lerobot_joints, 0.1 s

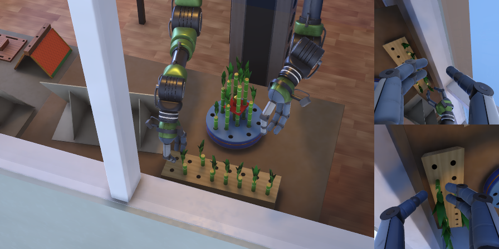R joints -15 33 67 -3 -59 -160, 713 -28 167, 0 17 -99, -100 1 0, 31, tips 0 -25 145, 12 24 146, -12 24 147. L joints 10 20 115 27 -67 153, 684 257 388, 54 -7 -84, 78 -33 53, 34, tips 0 26 145, 12 -24 146, -12 -25 147. Torso joints 682. Base. Camera 1700 464 1602, -59 -27 -76, -39 92 -2
{"right_j1.pos": -15.5, "right_j2.pos": 33.0, "right_j3.pos": 66.5, "right_j4.pos": -3.4, "right_j5.pos": -58.6, "right_j6.pos": -159.7, "right_grip.pos": 25, "right_thumb_x.pos": 0.0, "right_thumb_y.pos": -24.8, "right_thumb_z.pos": 145.3, "right_index_x.pos": 11.5, "right_index_y.pos": 23.6, "right_index_z.pos": 146.4, "right_middle_x.pos": -11.5, "right_middle_y.pos": 23.8, "right_middle_z.pos": 146.8, "left_j1.pos": 9.9, "left_j2.pos": 19.8, "left_j3.pos": 115.4, "left_j4.pos": 27.1, "left_j5.pos": -67.1, "left_j6.pos": 152.8, "left_grip.pos": 27, "left_thumb_x.pos": 0.0, "left_thumb_y.pos": 26.0, "left_thumb_z.pos": 145.5, "left_index_x.pos": 11.5, "left_index_y.pos": -24.5, "left_index_z.pos": 146.2, "left_middle_x.pos": -11.5, "left_middle_y.pos": -25.1, "left_middle_z.pos": 146.5, "t1.pos": 681.7, "forward.pos": 0.0, "left.pos": 0.0, "turn_left.pos": 0.0}

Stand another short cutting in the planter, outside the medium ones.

{"right_j1.pos": -17.0, "right_j2.pos": 33.7, "right_j3.pos": 59.6, "right_j4.pos": -5.0, "right_j5.pos": -52.2, "right_j6.pos": -157.4, "right_grip.pos": 19, "right_thumb_x.pos": 0.0, "right_thumb_y.pos": -19.8, "right_thumb_z.pos": 145.3, "right_index_x.pos": 11.5, "right_index_y.pos": 18.6, "right_index_z.pos": 146.4, "right_middle_x.pos": -11.5, "right_middle_y.pos": 18.8, "right_middle_z.pos": 146.8, "left_j1.pos": 9.9, "left_j2.pos": 19.8, "left_j3.pos": 115.4, "left_j4.pos": 27.2, "left_j5.pos": -67.1, "left_j6.pos": 152.8, "left_grip.pos": 27, "left_thumb_x.pos": 0.0, "left_thumb_y.pos": 26.1, "left_thumb_z.pos": 145.4, "left_index_x.pos": 11.5, "left_index_y.pos": -24.6, "left_index_z.pos": 146.1, "left_middle_x.pos": -11.5, "left_middle_y.pos": -25.2, "left_middle_z.pos": 146.5, "t1.pos": 681.7, "forward.pos": 0.1, "left.pos": 0.0, "turn_left.pos": 0.0}
